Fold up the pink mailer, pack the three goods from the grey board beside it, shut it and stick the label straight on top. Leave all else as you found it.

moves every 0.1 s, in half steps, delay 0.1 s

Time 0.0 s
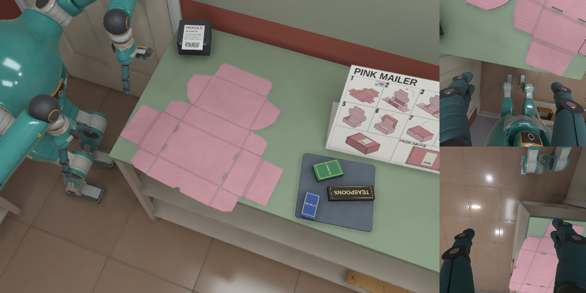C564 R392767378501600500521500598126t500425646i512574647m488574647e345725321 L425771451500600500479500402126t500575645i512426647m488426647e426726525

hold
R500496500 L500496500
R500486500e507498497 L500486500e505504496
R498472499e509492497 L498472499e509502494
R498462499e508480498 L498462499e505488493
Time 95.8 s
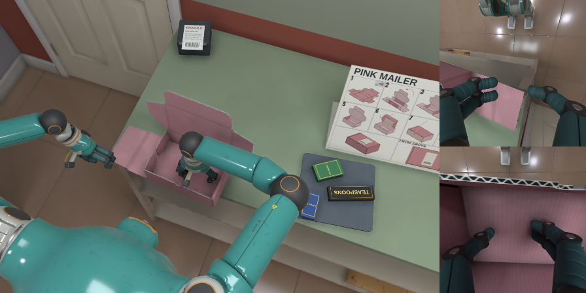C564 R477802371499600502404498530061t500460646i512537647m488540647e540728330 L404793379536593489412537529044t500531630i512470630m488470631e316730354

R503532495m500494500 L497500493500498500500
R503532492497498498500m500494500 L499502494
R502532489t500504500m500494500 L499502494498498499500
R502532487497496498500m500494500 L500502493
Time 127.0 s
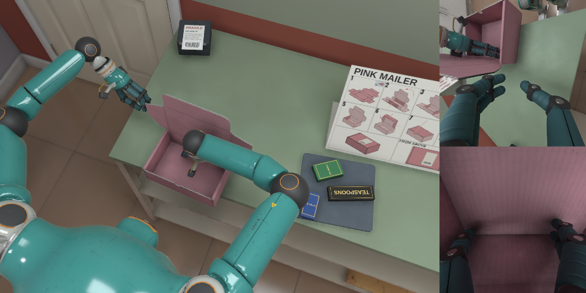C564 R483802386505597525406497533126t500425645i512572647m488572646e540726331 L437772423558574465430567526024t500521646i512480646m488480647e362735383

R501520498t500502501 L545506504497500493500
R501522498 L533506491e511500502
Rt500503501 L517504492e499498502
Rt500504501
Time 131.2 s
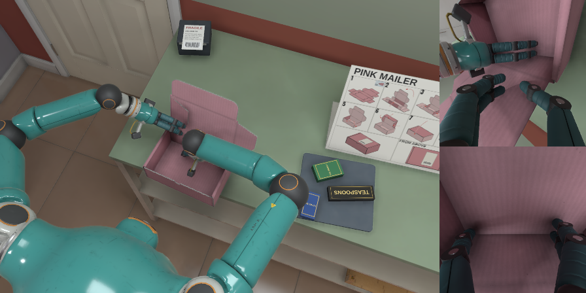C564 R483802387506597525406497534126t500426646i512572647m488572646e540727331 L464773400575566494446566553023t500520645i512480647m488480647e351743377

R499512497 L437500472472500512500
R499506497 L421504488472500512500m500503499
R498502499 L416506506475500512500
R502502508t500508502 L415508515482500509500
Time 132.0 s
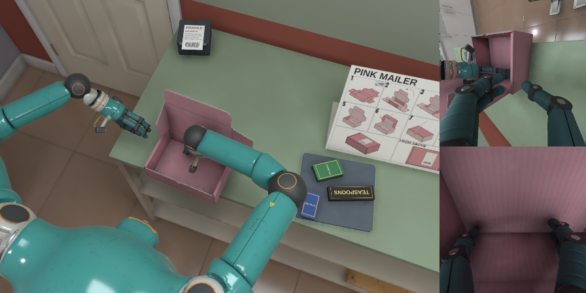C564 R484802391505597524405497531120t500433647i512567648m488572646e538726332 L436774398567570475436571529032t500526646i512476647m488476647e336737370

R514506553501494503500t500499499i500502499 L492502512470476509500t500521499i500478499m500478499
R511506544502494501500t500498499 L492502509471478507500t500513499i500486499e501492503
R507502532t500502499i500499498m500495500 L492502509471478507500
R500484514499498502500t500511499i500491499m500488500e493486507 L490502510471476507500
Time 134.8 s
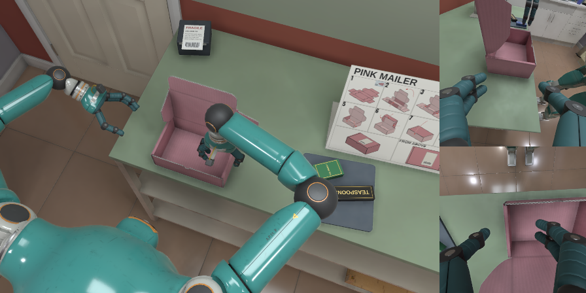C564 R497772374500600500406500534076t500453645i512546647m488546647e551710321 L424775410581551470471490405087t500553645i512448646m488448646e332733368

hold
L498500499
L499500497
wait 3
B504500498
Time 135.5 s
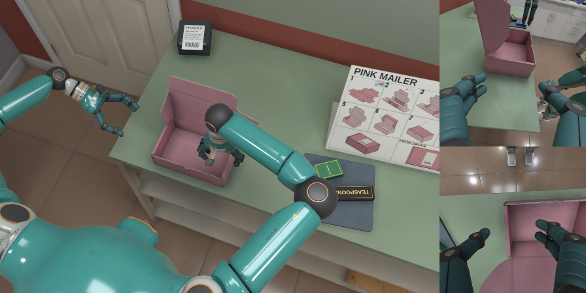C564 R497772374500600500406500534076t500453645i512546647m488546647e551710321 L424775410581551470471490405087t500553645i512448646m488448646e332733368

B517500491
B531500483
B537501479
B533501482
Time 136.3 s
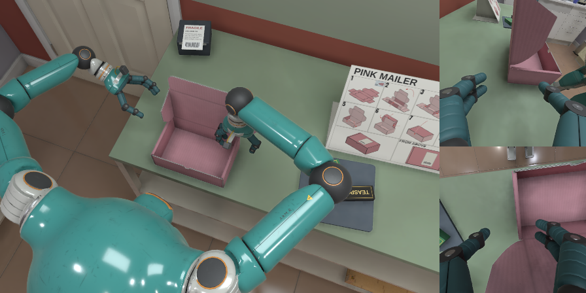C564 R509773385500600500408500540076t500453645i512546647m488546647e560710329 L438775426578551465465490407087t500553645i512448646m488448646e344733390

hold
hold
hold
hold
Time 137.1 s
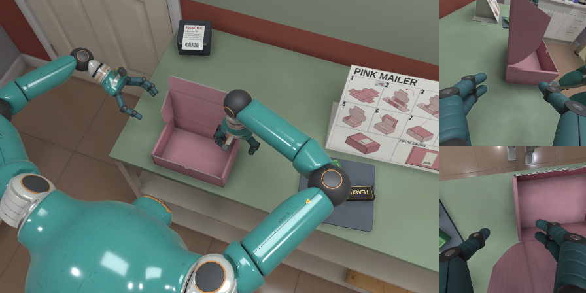C564 R508772384500600500408500539076t500453645i512546647m488546647e559710328 L438775425579551465465490407087t500553645i512448646m488448646e343733389

R566500453500526500500t500509500i500493500m500493500 L517512425500496500500
R583500443500534500500t500503500i500497500m500497500 L520514410500494500500
R592504444500538500500t500504500i500495500m500495500 L518512420500494500500
R596508452500538500500t500504500i500495500m500495500e537488417 L512510443500496500500
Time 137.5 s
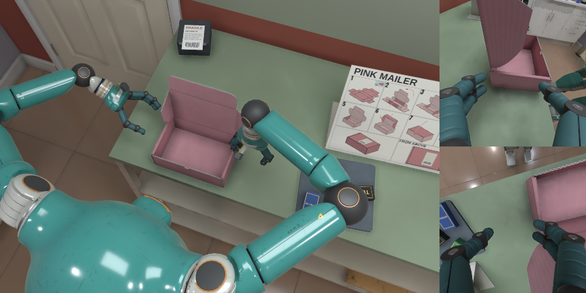C564 R524772373500600501419499559064t500459645i512541647m488540647e571709310 L441778408580552468469490405087t500553645i512448646m488448646e335731383

R601514465498538499500i500495500e528490427 L506506470
R605516474498536499500t500511498i500492499m500492499e520496439
R606518480500536500500t500523495i500483497m500483497e516496441
R604520482500536500500t500499500i500500499m500500501
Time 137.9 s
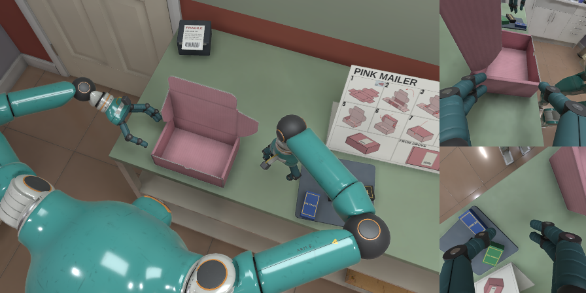C564 R544775367500600500437500577054t500464645i512535647m488535646e575707298 L443778402580552470470490405087t500553645i512448646m488448646e334730382

R606520480500538500500i500505501m500505501
R604522482500538500500
R604520482498536499500
R604518482498536499500i500501500
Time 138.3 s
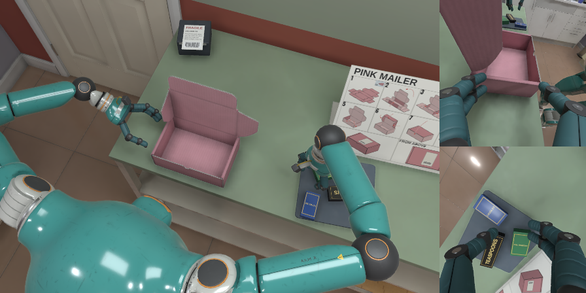C564 R567780362499600500461500592052t500465645i512534647m488534647e577708289 L443779402580551469470490405087t500553645i512448646m488448646e334731382

R604518482501536498500
R602520482501536498500
R582516486500530500500e501506503
R557512491500520500500e499502504
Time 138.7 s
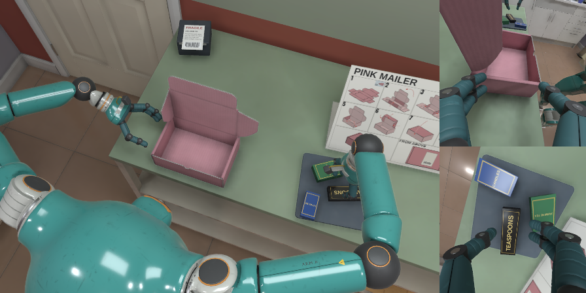C564 R591784358500600500488500599054t500464645i512535647m488535647e578710286 L443778402580551469470490405087t500553645i512448646m488448646e334731382

R529504496501510498500 L500500500
R508502498
hold
hold
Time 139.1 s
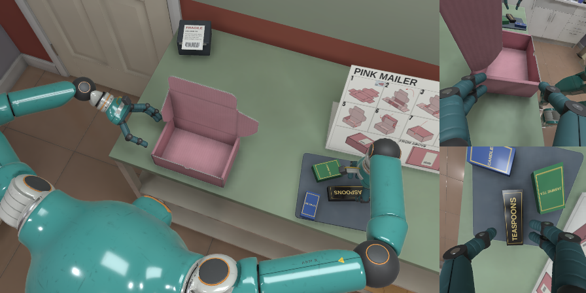C564 R599785357500600500498500600054t500464645i512535647m488535647e578710286 L443778402580551469470490405087t500553645i512448646m488448646e334731382

hold
hold
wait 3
R501522503500502500500
R501548506500504500500
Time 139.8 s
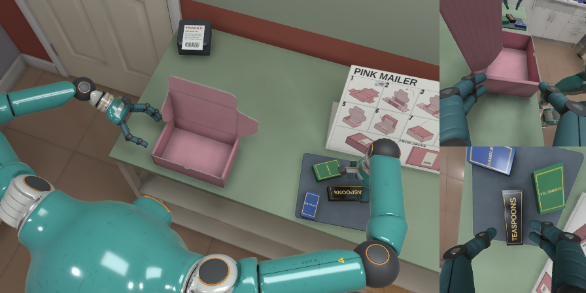C564 R598786357500600500498500600054t500464645i512535647m488535647e578710286 L443778402580551469470490405087t500553645i512448646m488448646e334731382

R502566504
R503570502t500504500i500496500m500496500
R502548501t500505500i500495500m500495500
R502520501i500495500m500495500
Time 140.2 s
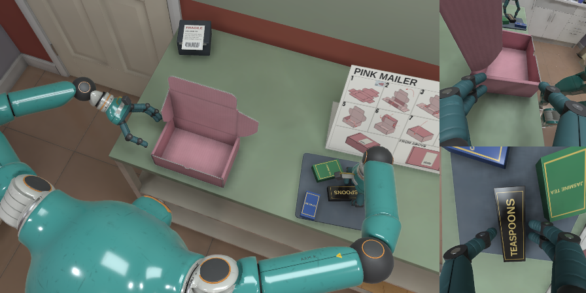C564 R599800358499600500499500600051t500465645i512534647m488534647e578716289 L443779402580551469470490405087t500553645i512448646m488448646e334731382

R500504500t500505500i500495500m500495500
Rt500504500i500495500m500495500
Rt500499500i500495500m500495500
Rt500501500i500499500m500499500
Rt500505499i500497499m500497499
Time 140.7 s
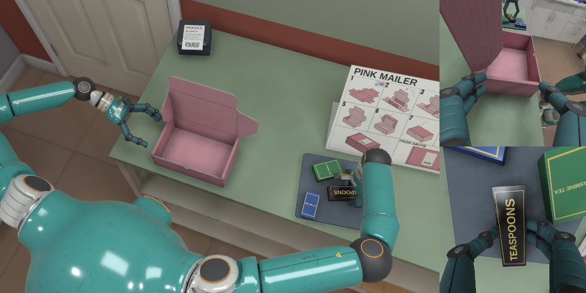C564 R599801358500600500499500600043t500468645i512528647m488528647e578718290 L443779402580551469470490405087t500553645i512448646m488448646e334731382

R500498500t500510498i500495498m500495498
R500486500t500510498i500494498m500494498
R500466500m500493499
R500436500t500509498i500494499
R494410501500502500500
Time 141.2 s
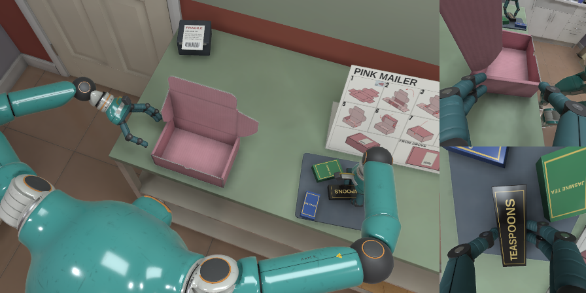C564 R599796358500600500499500600041t500470645i512528646m488528647e578715288 L443779402580551469470490405087t500553645i512448646m488448646e334731382

R471408504e499456487
R446426509500504500500e497458491
R423458513498506499500e498478496
R408484515498508499500e498488503
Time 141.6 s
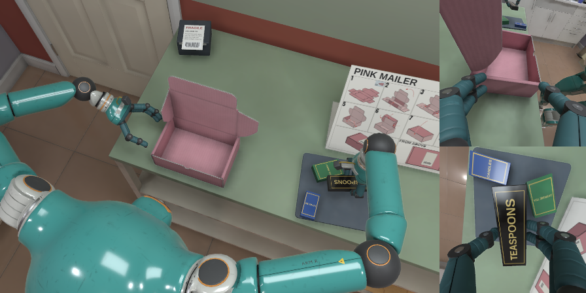C564 R592779359500600501501499600041t500470645i512528646m488528647e577708286 L443778402580551469470490405087t500553645i512448646m488448646e334731382

R398502515497508501500
R398496518500508500500
R397502517499508502500
R398500518499508502500
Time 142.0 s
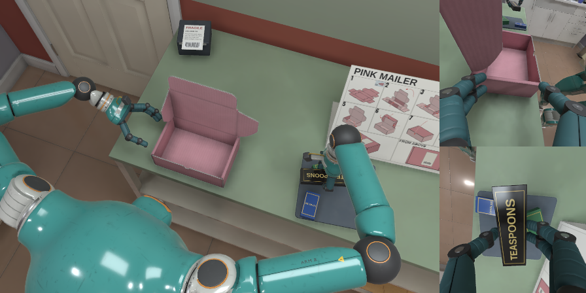C564 R571777362501600500507500600041t500470645i512528646m488528647e577706288 L443779402580551469470490405087t500553645i512448646m488448646e334731382

R398500518500508500500
R398500518502508501500
R398500518502508501500e487502547
R400500519500510500500e482502558
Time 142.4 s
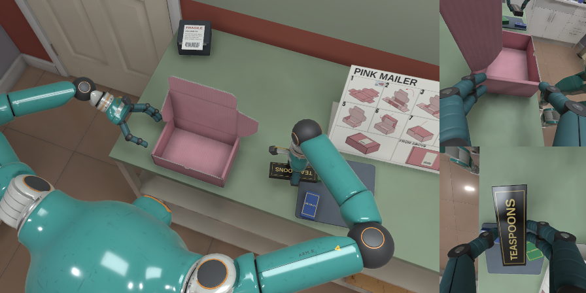C564 R548777366500600500513500599041t500470645i512528646m488528647e575708296 L443779402580551469470490405087t500553645i512448646m488448646e334731382

R399500523500510500500e476506568
R400500529499508502500e470510572
R401498535499508502500e463508576
R402500537500508500500e456508579
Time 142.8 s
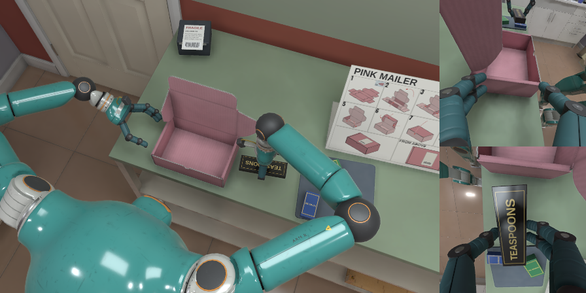C564 R526777371500600500520500598041t500470645i512528646m488528647e570709311 L443778402580551469470490405087t500553645i512448646m488448646e334730382

R404502538500508500500e450508580
R404500541502508501500
R405498540502508501500
R405496540502508501500
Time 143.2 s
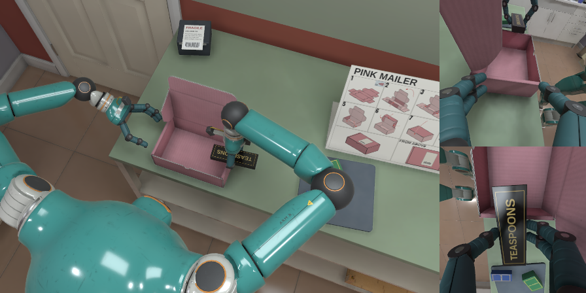C564 R504778379500600500526500597041t500470645i512528646m488528647e559711329 L443779402580552469470490405087t500553645i512448646m488448646e334731382

R404500541499508502500
R405500540499508502500
R424500530500506500500
R447500522e452496528
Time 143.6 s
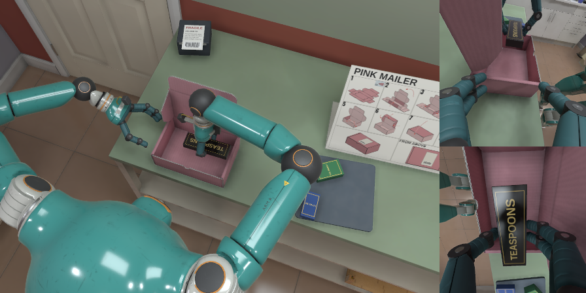C564 R481777389500600499532501595041t500470645i512528646m488528647e540713345 L443779402580552469470490405087t500553645i512448646m488448646e334731382

R473500511502502501500
hold
hold
hold
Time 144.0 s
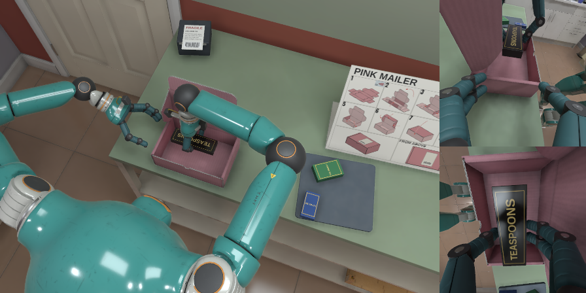C564 R476778391500600500534500594041t500470645i512528646m488528647e537712347 L443779402580551469470490405087t500553645i512448646m488448646e334731382

hold
hold
R499518502
R499540502
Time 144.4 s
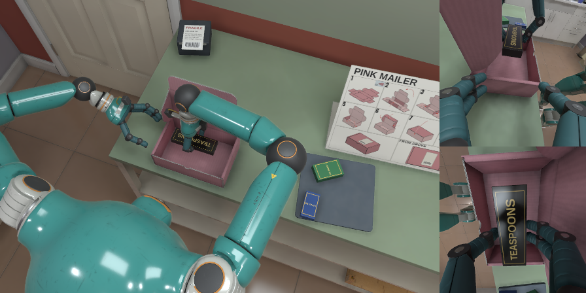C564 R476778391499600500534500594041t500470645i512528646m488528647e537712347 L443779402580551469470490405087t500553645i512448646m488448646e334731382

R500564500
R500580500
R500582500
R500572500501502498500
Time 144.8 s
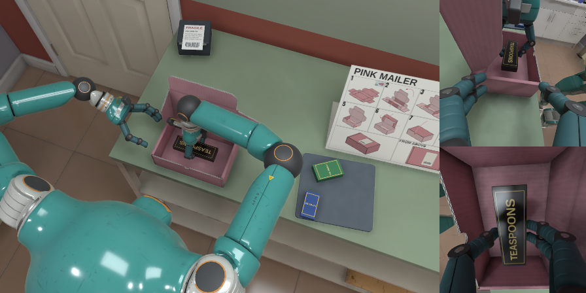C564 R476793391499600500533500594041t500470645i512528646m488528647e536720347 L443779402580551469470490405087t500553645i512448646m488448646e334731382

R500548500
R500524500500500500500t500507498i500495499m500495498e496508502
R500510500t500502500i500498500m500498500
Rt500499500i500501500m500501500
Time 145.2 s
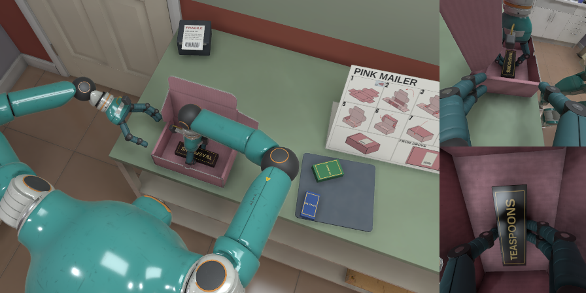C564 R476802391500600500534500594041t500470645i512528646m488528647e535726347 L443779402580551469470490405087t500553645i512448646m488448646e334731382

Rt500498500i500502500m500502500
Rt500497500i500504500m500503500
Rt500496500i500505500m500505500
Rt500496500i500505500m500506500
Ri500504500m500506500
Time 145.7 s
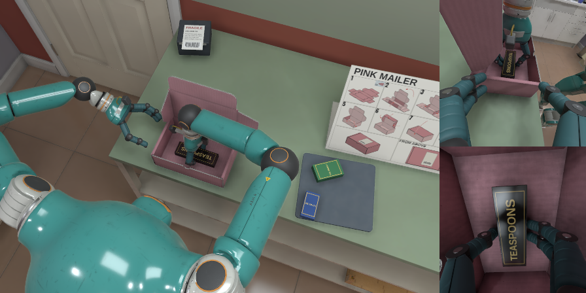C564 R476802391500600500534500594047t500467645i512531647m488531647e535726347 L443779402580551469470490405087t500553645i512448646m488448646e334731382

Ri500502500m500505500
Rm500504500
R500496500
R500478500
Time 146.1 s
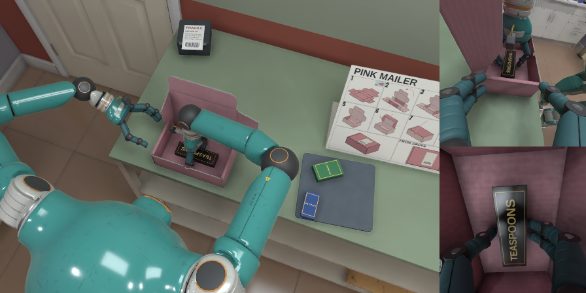C564 R476802391500600500534500594054t500464645i512534646m488536647e535726347 L443779402580551469470490405087t500553645i512448646m488448646e334731382

R502452501m500499500
R503422499m500498500
R511406495500498500500t500495500i500505500m500502500
R538418483500492500500t500493500i500507500m500505500e539448478
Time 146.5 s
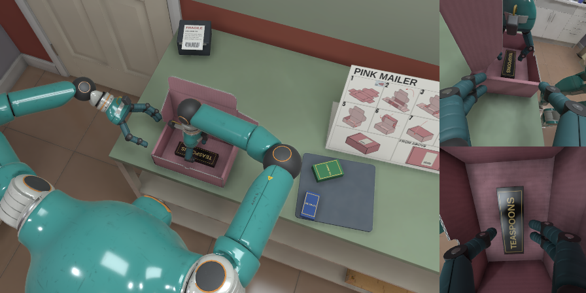C564 R476789391500600500534500594055t500464645i512535646m488537647e538718347 L443778402580551469470490405087t500553645i512448646m488448646e334731382

R568444471500488500500e560460461
R588472463500486500500m500503500e573478446
R597492460498484499500e574490437
R601500458498482499500e572494430
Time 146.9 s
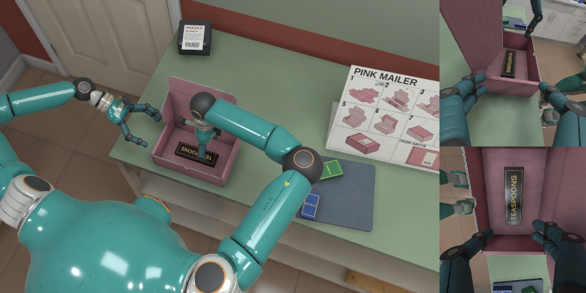C564 R489779386500600501527499596066t500458645i512541646m488541647e549712339 L443778402580551469470490405087t500553645i512448646m488448646e334731382

R599502458500482500500e567492427
R599502458500484500500
R599502458498484499500
R600500464498484499500
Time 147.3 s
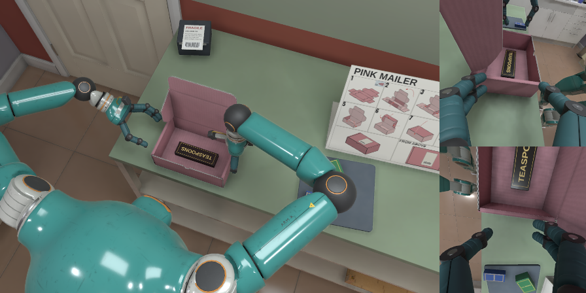C564 R511779376500600501514499599067t500457645i512541646m488541647e564711323 L443779402580551469470490405087t500553645i512448646m488448646e334731382

R602502470500484500500
R604506486499482502500
R605510499499482502500e519494455
R605512509500484500500
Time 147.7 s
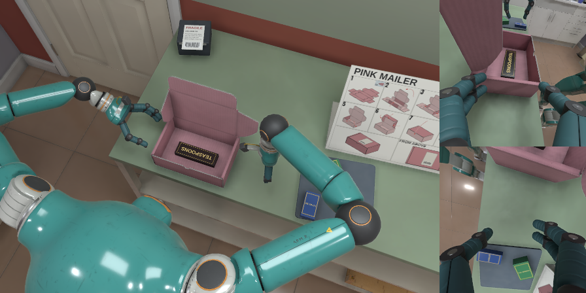C564 R534780370499600500501500600067t500457645i512541646m488541647e572710306 L443778402580551469470490405087t500553645i512448646m488448646e334731382

R604512515501484498500
R602512517500482500500
R605512516500482500500
R605512516500482500500
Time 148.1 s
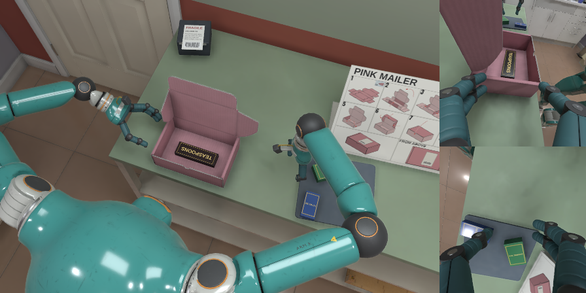C564 R560783374499600500486500599067t500457645i512541646m488541647e575712301 L443778402580551469470490405087t500553645i512448646m488448646e334731382

R601512515501484498500
R581510512501486498500
R556508509501490498500
R528504505
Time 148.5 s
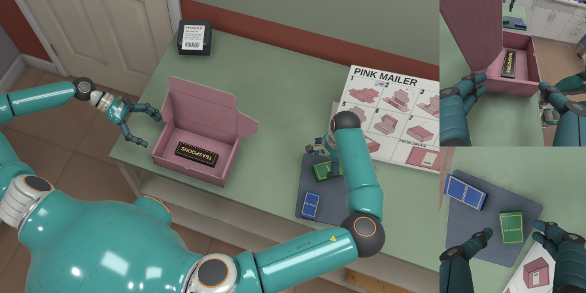C564 R580785377499600500476500597067t500457645i512541646m488541647e574715303 L443779402580552469470490405087t500553645i512448646m488448646e334731382

hold
hold
R500500500
R502504501e498494503
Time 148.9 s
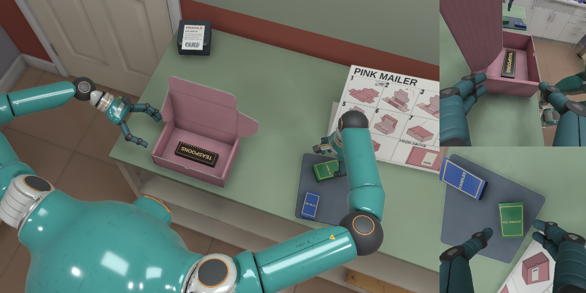C564 R582785377500600500475500597067t500457645i512541646m488541647e574715303 L443778402580551469470490405087t500553645i512448646m488448646e334731382

R503522499
R501544498
R501568498
R503568499t500504500i500496500m500496500
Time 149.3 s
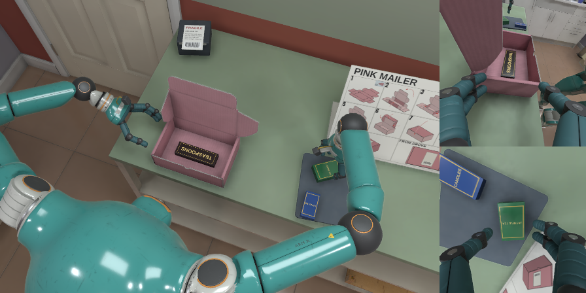C564 R582791377500600500475500597067t500457645i512541646m488541647e574716304 L443779402580551469470490405087t500553645i512448646m488448646e334731382

R503546499500502500500t500505500i500495500m500495500
R500520500t500505500i500495500m500495500
Rt500505500i500495500m500495500
Rt500505500i500495500m500495500
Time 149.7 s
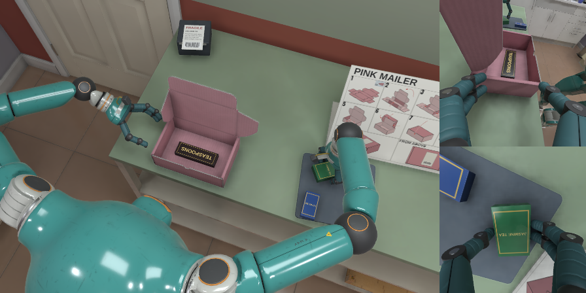C564 R583801377500600500475500597059t500462645i512537647m488537647e573721305 L443779402580551469470490405087t500553645i512448646m488448646e334731382

Rt500505500i500495500m500495500
R500500500t500501500i500495500m500495500
Rt500502500i500499500m500499500
R500498500t500506499i500497499m500497499
R500486500t500510498i500495499m500495499
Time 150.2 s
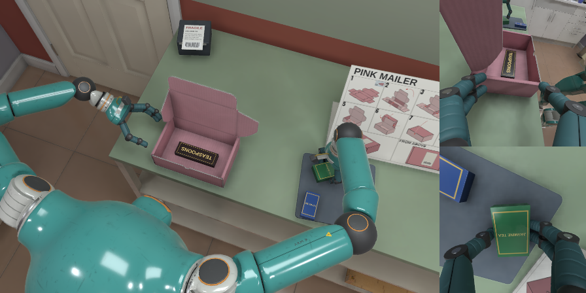C564 R583801377500600500475500597052t500464646i512533647m488533647e573721305 L443779402580551469470490405087t500553645i512448646m488448646e334731382

R500466500i500494499m500494499
R498434499t500510498i500493499m500493499
R491408499500498500500m500492499e503454488
R469410496500492500500e503452488
